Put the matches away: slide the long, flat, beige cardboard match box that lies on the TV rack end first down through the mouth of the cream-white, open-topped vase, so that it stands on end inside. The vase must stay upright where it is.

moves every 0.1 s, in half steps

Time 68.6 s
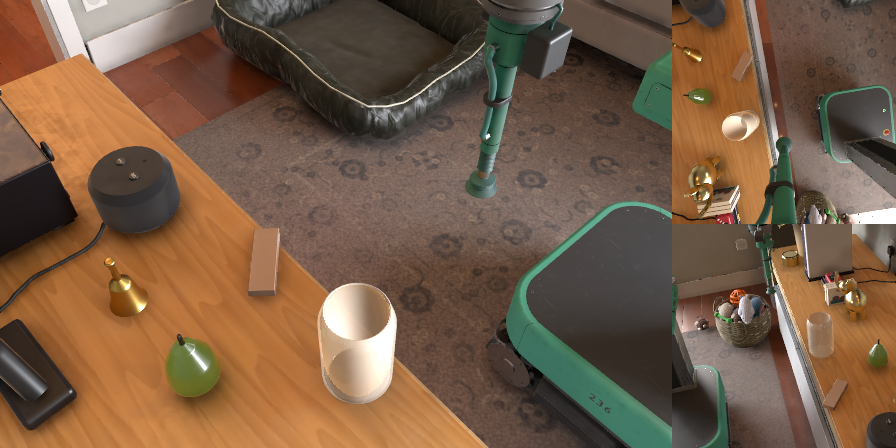C548 R538610366500600500575500566040e611486407

R501502502
R495502503500498500500
R485502506500494500500
R466502511500488500500
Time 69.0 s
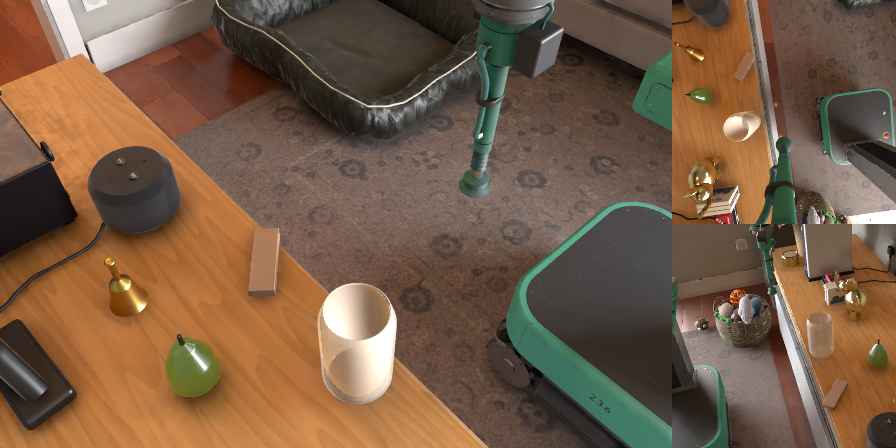C548 R535610367500600500573500568040e610487407

R447506515500482500500
R428512519500476500500
R414520523498470501500
R409528527498466501500
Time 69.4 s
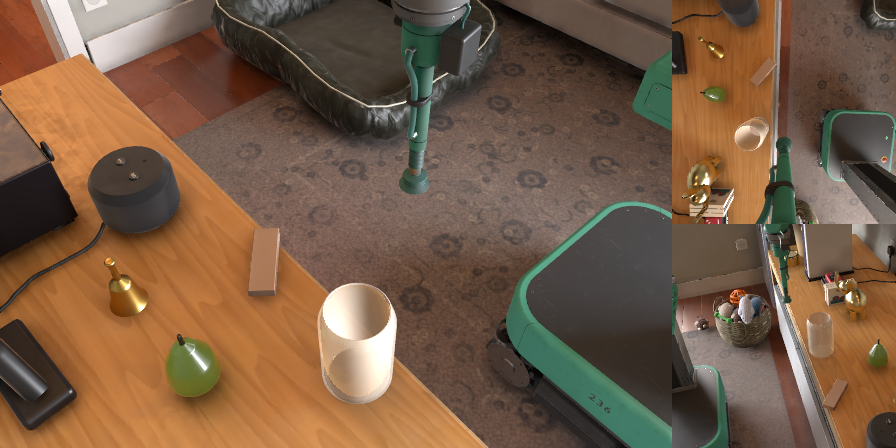C548 R518613371501600500558500581040e599494406

R409534527499466503500
R411542526499466503500
R412546524501466502500
R417554524501466502500
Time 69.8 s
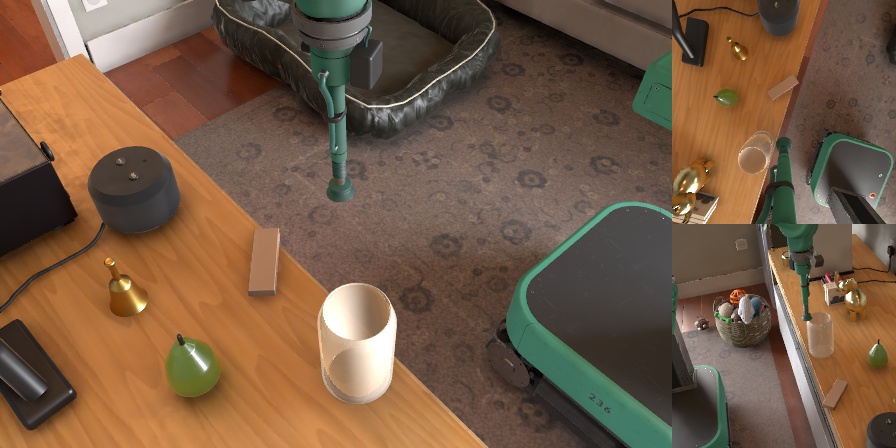C548 R498623376501600500535499594040e584509406

R422560520499468503500
R428562519498468504500
R435566518499468503500
R443568516499470503500
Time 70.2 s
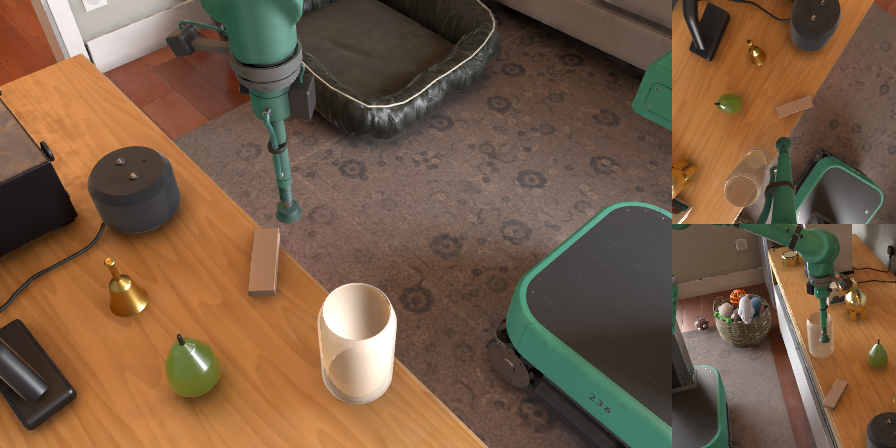C548 R483637380501600500511500599040e571528407

R450572513499472503500
R458572512499472503500
R465580510499470503500
R473582507499472503500
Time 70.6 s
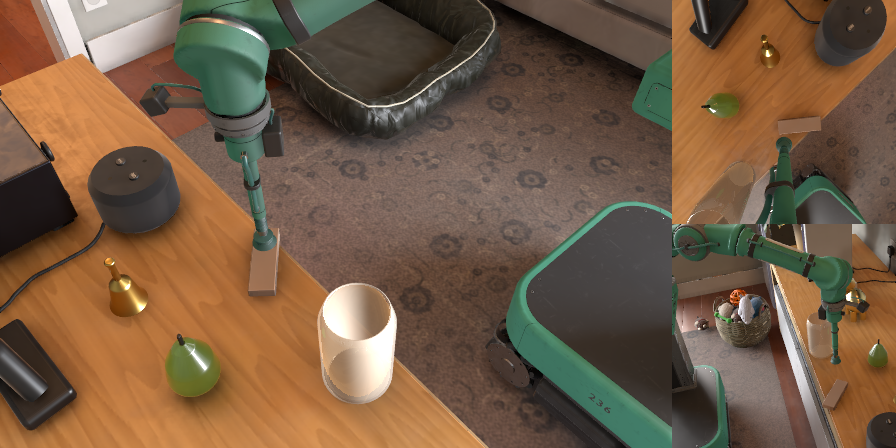C548 R474654383501600500489500599040e563550407

R483570504499478503500
R492552503499486503500
R496532501
R500518500
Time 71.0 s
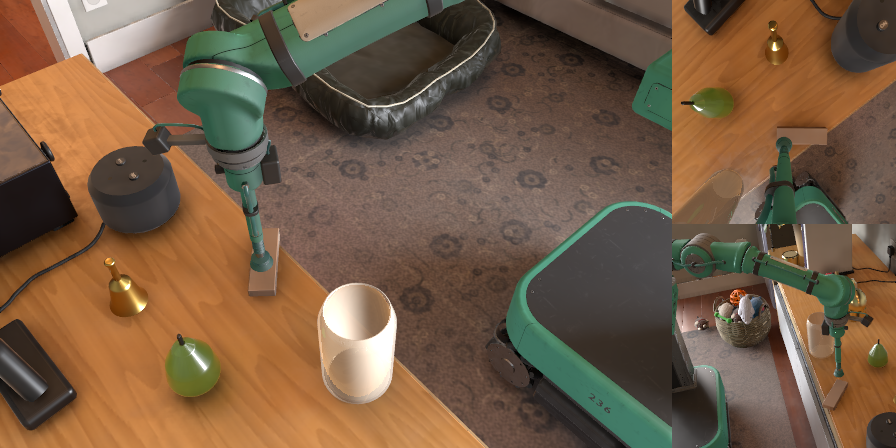C548 R472664383500600500480500598040e562562407

hold
hold
hold
hold
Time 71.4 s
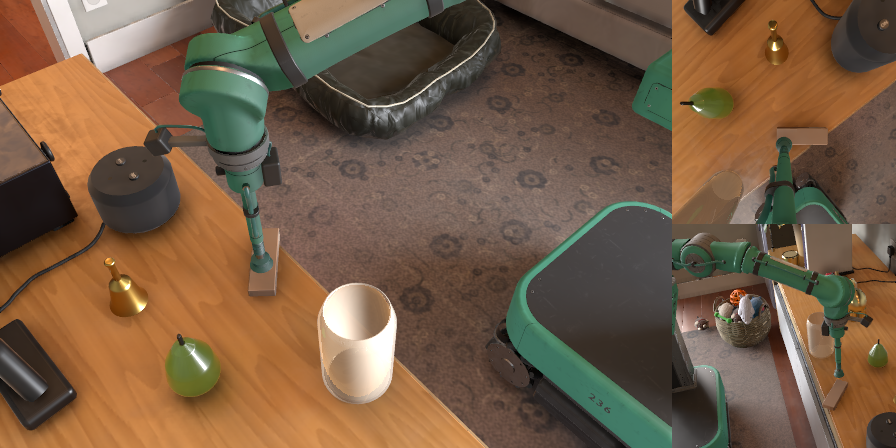C548 R472664383500600500480500598040e562562407

hold
hold
hold
hold
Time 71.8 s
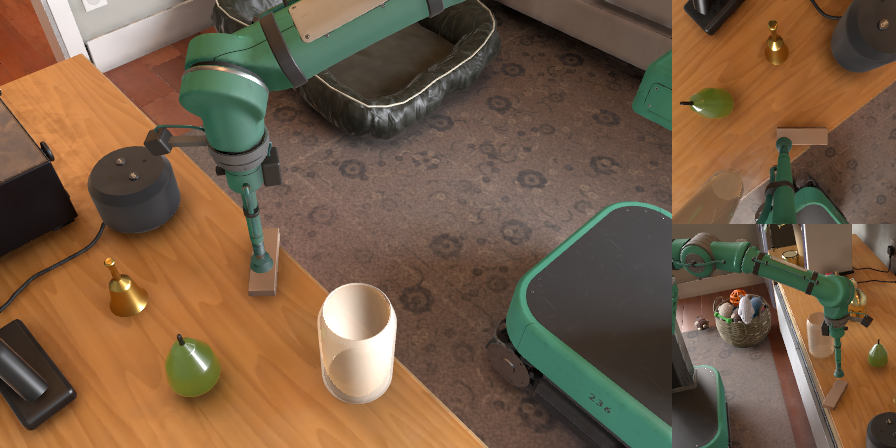C548 R472664383500600500480500598040e562562407

R501506502
R499514503
R497524502
R496530501
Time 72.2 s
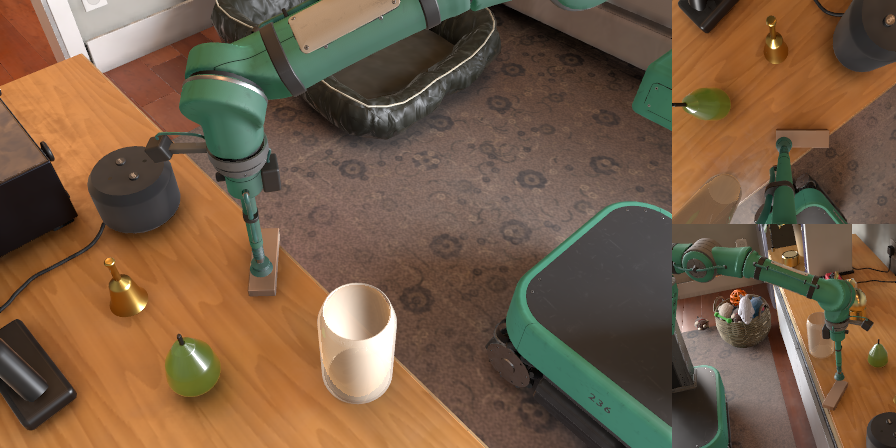C548 R471668383500600500480500598040e562566408

R497536502
R498534501
R501530502
R500522500500500500460
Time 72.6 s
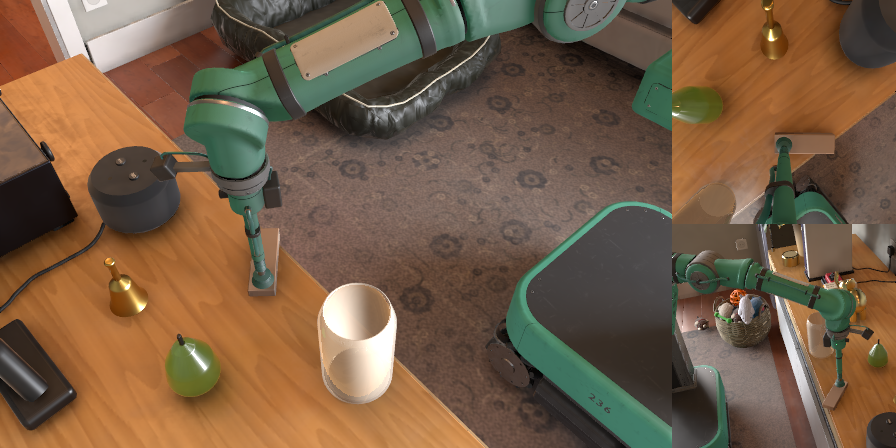C548 R471674384500600500480500598040e562575408

R498512501
R501508502
hold
R503504501
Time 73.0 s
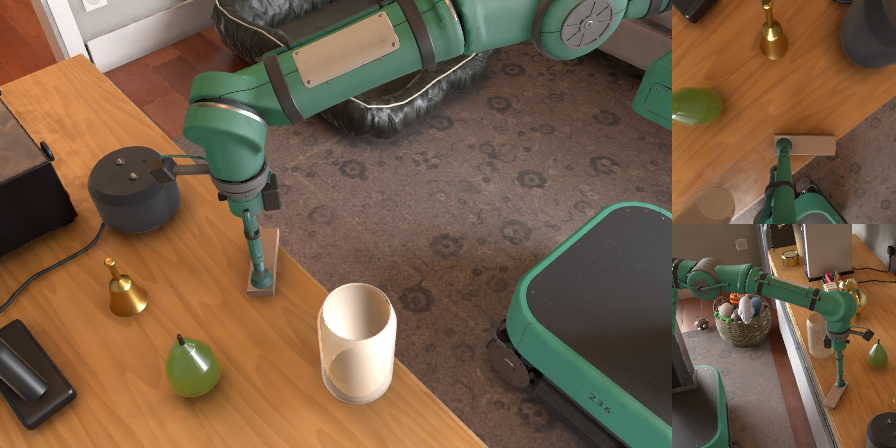C548 R471675384500600500480500598000e562581408

hold
hold
hold
hold
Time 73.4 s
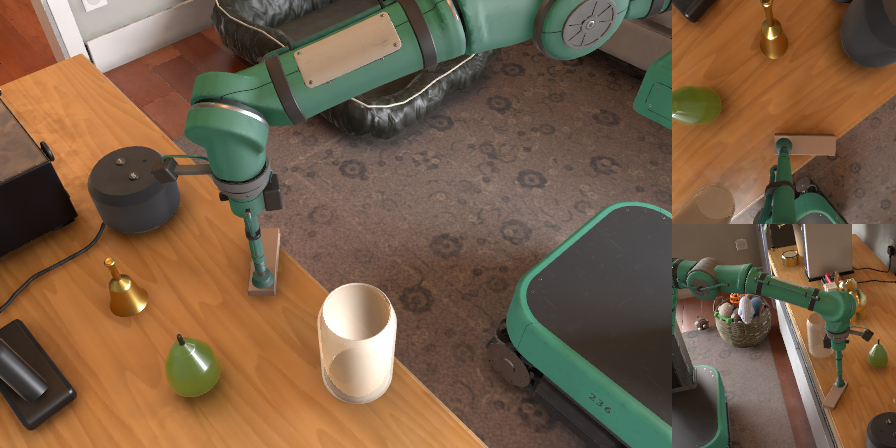C548 R471675384500600500480500598000e562581408

R500492500
R500478500
R499454498498498501500
R502440499494498499500
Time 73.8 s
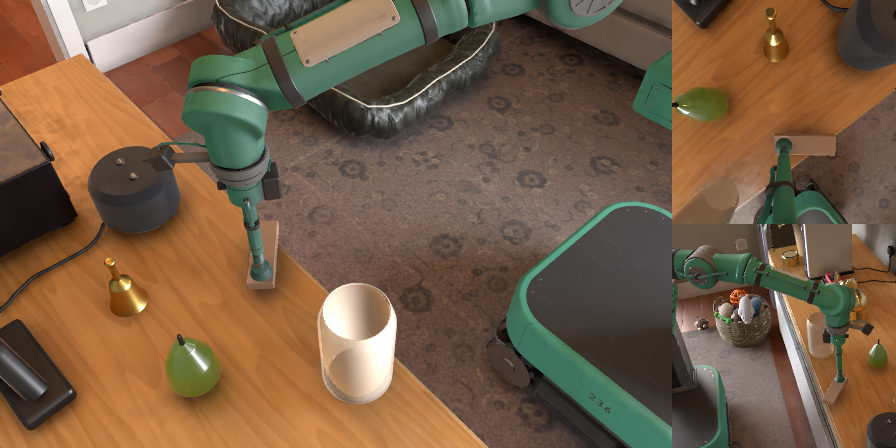C548 R471668383500600499479501598000e561572408

R503428498489500498500
R507432495482498495500
R504446495481498496500
R503472498486498497500
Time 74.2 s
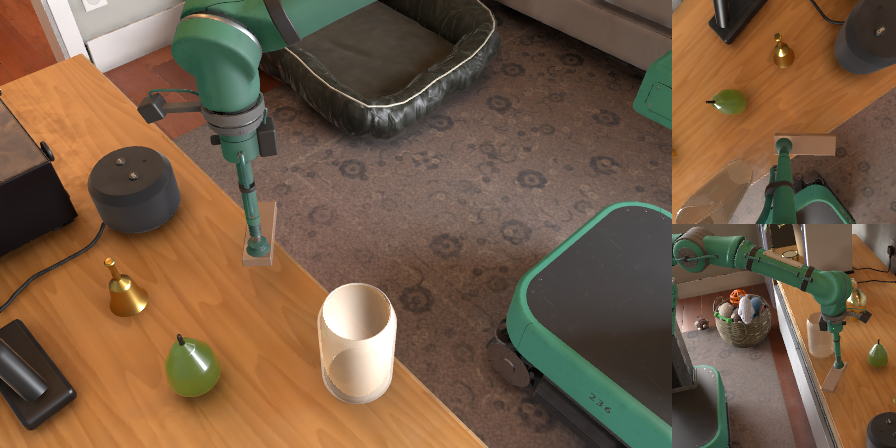C548 R472655382502599487479513597000e561556412

R502488499
hold
hold
hold
